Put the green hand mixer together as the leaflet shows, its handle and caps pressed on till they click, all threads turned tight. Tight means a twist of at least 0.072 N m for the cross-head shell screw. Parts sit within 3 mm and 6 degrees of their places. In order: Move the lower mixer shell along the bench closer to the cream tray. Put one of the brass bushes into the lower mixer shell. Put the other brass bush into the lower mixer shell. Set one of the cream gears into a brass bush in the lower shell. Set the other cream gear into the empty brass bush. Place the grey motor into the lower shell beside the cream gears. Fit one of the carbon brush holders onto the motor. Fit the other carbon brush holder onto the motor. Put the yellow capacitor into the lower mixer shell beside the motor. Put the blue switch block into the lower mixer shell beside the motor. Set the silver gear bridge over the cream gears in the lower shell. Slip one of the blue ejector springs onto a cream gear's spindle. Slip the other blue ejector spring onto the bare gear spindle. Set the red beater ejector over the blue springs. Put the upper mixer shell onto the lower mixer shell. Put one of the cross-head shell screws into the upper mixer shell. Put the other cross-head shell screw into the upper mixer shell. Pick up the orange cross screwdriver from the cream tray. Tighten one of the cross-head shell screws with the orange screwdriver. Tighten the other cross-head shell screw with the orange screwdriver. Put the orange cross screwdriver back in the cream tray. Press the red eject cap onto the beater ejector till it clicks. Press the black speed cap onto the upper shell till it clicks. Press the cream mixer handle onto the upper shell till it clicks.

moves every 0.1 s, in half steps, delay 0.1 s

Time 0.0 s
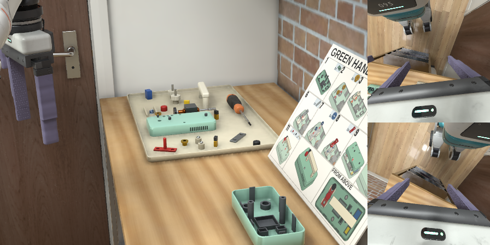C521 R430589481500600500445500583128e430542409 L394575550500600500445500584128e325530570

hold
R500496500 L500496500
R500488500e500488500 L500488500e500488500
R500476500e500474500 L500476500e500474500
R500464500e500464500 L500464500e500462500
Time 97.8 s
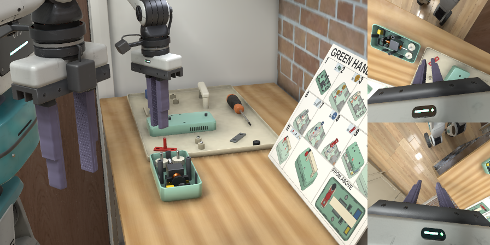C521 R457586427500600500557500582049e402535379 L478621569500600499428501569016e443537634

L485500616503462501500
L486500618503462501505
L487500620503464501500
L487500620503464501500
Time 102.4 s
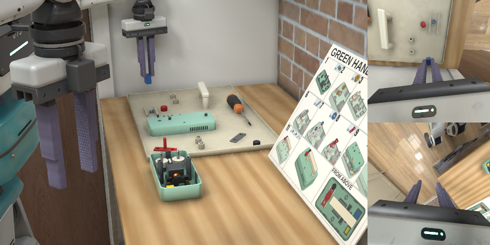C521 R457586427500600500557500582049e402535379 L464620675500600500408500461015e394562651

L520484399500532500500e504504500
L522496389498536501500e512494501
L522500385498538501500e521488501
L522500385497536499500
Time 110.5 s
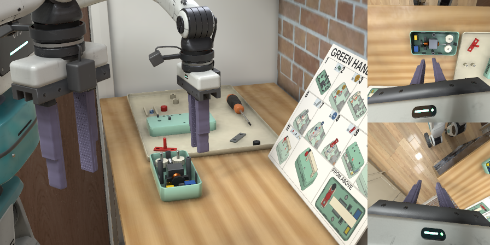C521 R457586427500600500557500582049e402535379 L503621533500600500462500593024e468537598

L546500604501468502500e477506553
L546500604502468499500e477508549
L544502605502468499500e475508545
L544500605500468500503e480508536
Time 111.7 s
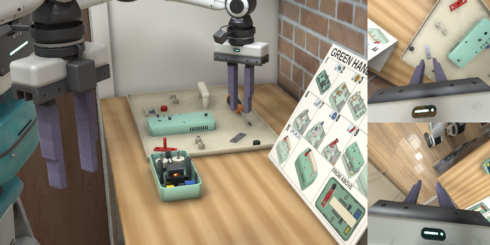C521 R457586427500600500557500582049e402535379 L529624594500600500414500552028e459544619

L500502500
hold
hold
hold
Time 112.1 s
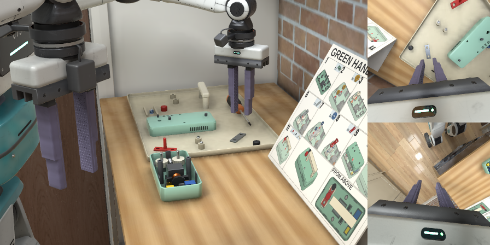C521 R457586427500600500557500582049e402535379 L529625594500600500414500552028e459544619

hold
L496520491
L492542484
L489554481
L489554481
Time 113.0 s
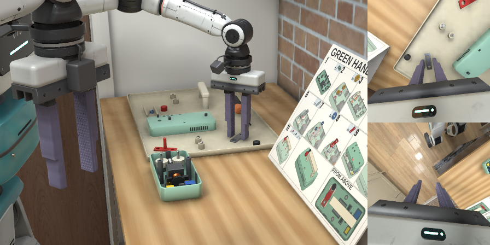C521 R457585427500600500557500582049e402535379 L527640590500600500414500552028e461550618

hold
L500500500500500500472
hold
hold
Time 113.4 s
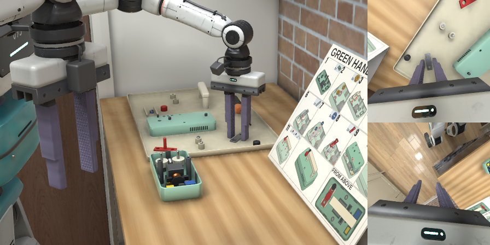C521 R457586427500600500557500582049e402535379 L527641590500600500414500552028e461550617

hold
hold
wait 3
L500474500
L500446500
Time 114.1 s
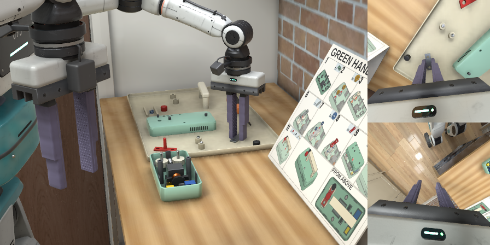C521 R457586427500600500557500582049e402535379 L527640590500600500414500552017e461550617

L498426496
L489424487500504500500
L468442467500518500500
L444466445501534502500
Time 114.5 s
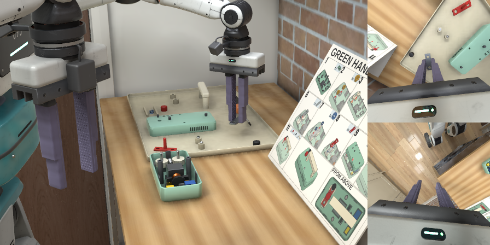C521 R457586427500600500557500582049e402535379 L526626589501600500415500553017e459544620

L429484428499542503500e487478511
L421496420498544501500e492482506
L419500419498546501500e496490502
L421502418499546503500e502492495
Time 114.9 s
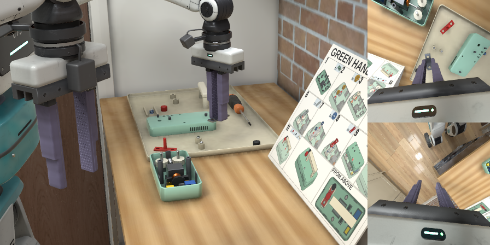C521 R457585427500600500557500582049e402535379 L511622574501600500434500575017e455539622

L421500418499544503500
L421500418499544503500
L426502425498542501500
L436508436500538500500
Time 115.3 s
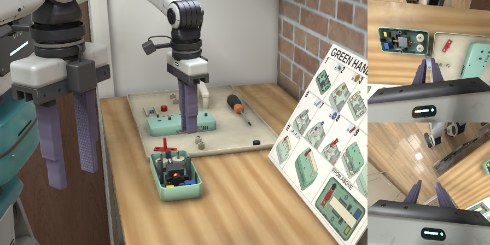C521 R457586427500600500557500582049e402535379 L494622556500600500463500593017e457538620

L460522459500524500500
L485534483e512510488
L496526495e505506496
L500510500498500501500e501500497
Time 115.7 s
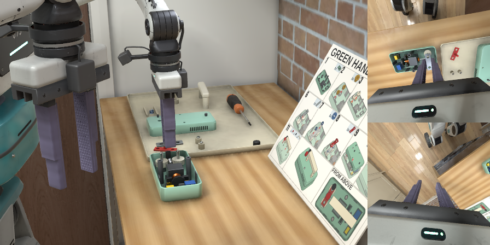C521 R457585427500600500557500582049e402535379 L485626547500600501481499598017e461539615

L500502500
hold
hold
hold
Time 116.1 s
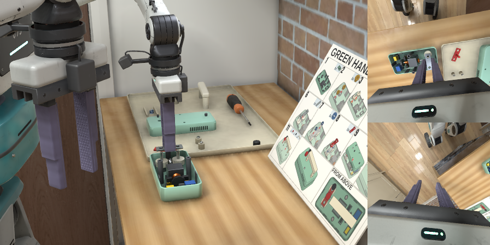C521 R457586427500600500557500582049e402535379 L484628547500600500481500598017e461539615

hold
L501502502
L501504502
L500506500
L500508500500498500500
L500510500
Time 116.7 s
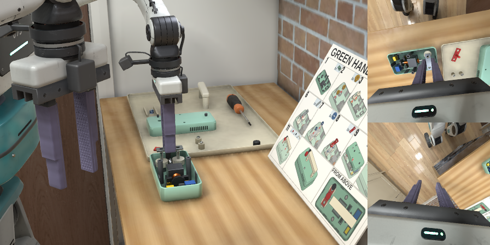C521 R457586427500600500557500582049e402535379 L484628547500600500481500598017e461539615

L500512500500500500500
L500512500
L500510500
L500510500
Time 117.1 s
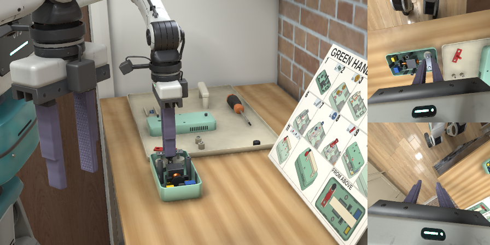C521 R457586427500600500557500582049e402535379 L484631547500600500481500598017e461540615

L500512500
L500512500
L500510500
L500508500500500500510
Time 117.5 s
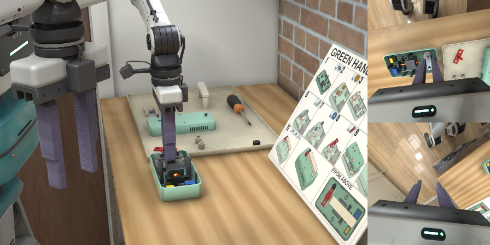C521 R457586427500600500557500582049e402535379 L484633547500600500481500598017e462542614

L500504500500500500506
hold
L500500500
hold
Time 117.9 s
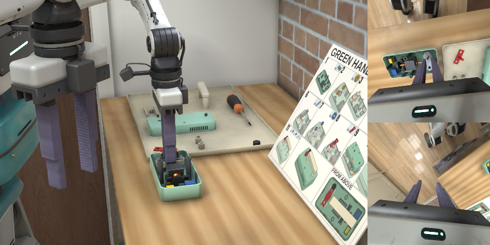C521 R457586427500600500557500582049e402535379 L484634547500600500481500598017e462542614

hold
hold
hold
hold
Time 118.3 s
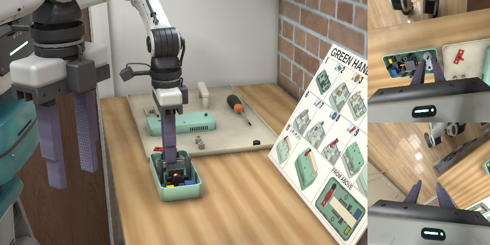C521 R457586427500600500557500582049e402535379 L484634547500600500481500598023e462542614

L500472500
L500446504500502500500
L498438528500516500500
L494448556500534500500
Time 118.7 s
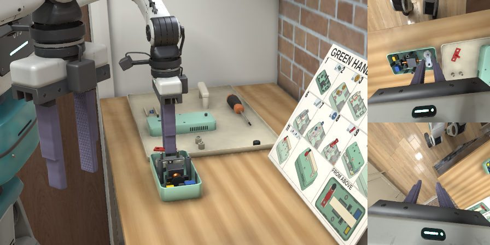C521 R457586427500600500557500582049e402535379 L484627548500600500483500599023e461540616

L490470585500554500500
L487490606500566500500e427508578
L488500617503572501500
L490500616503574501500
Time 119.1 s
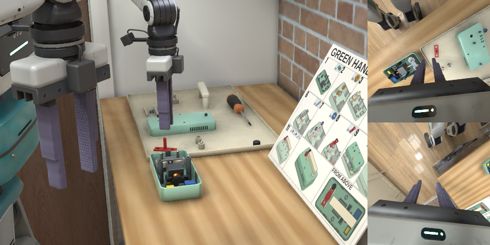C521 R457586427500600500557500582049e402535379 L482621568500600499525501597023e448539630

L488500617502574499500
L489500619502574499500
L488502617503574501500
L490502616503572501500
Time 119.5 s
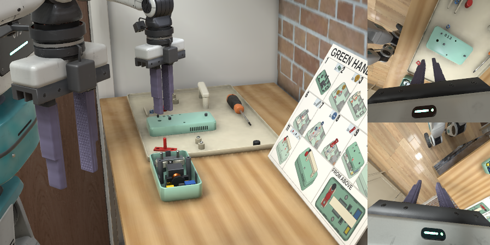C521 R457586427500600500557500582049e402535379 L480621594500600499573500569023e427546645

L490500612503568501500
L490502603502564499500
L493514572502546499500
L497524539503526501500
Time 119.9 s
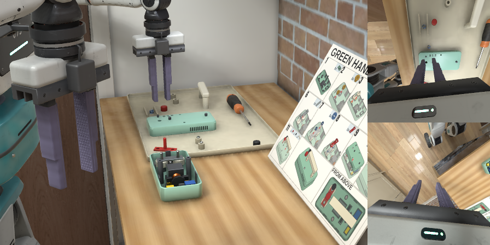C521 R457586427500600500557500582049e402535379 L477622616500600499596500527023e411553650

L501518515
L502506504502502499500
hold
hold
